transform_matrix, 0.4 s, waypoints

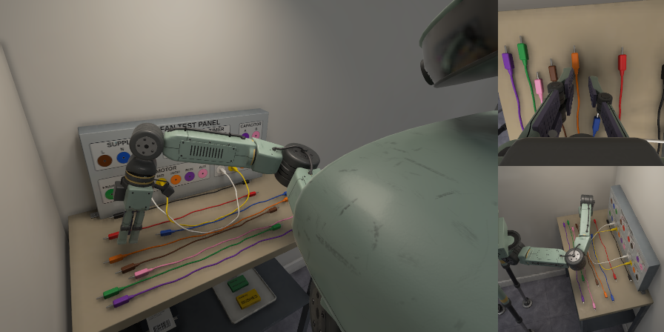R 683 244 70, 2 29 -96, 100 -6 0, 22. Base. Camera 122 272 529, 74 -49 -46, -52 -85 7
matrix: 0.056 0.998 0.020 0.683 0.954 -0.060 0.293 0.244 0.293 0.002 -0.956 0.070; gripper: 0.022
base: 0.000 0.000 0.000

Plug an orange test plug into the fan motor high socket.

matrix: -0.032 0.999 -0.008 0.674 0.956 0.033 0.290 0.267 0.290 0.002 -0.957 0.049
base: 0.000 0.001 -0.001
